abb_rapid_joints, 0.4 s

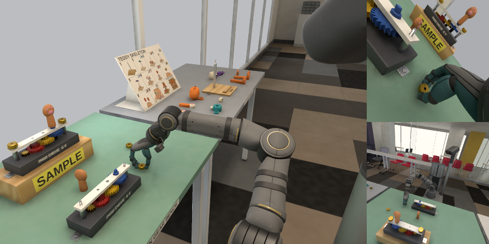R joints 97 61 100 102 -60 56 0, 477 -191 15, 0 -1 -100, 99 13 0, 21, tips 13 22 105, 20 55 106, 6 55 106. Torso joints 316. Base. Camera 39 429 548, 37 -82 -44, -91 -41 0
MoveAbsJ [97.4,61.3,100.4,101.6,-60.3,56.4,0.3], vmax, fine, tool0;
g_MoveTo 21.0;
Set_thumb [12.8,21.7,105.2];
Set_index [20.3,55.2,105.7];
Set_middle [5.7,55.3,105.8];
Set_torso [315.5];
Set_base [0.0,0.0,0.0];

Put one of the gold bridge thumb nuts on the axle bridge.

MoveAbsJ [97.5,61.3,100.4,101.6,-60.3,56.4,0.2], vmax, fine, tool0;
g_MoveTo 3.3;
Set_thumb [14.8,45.0,96.9];
Set_index [18.1,45.2,102.4];
Set_middle [4.7,45.4,101.5];
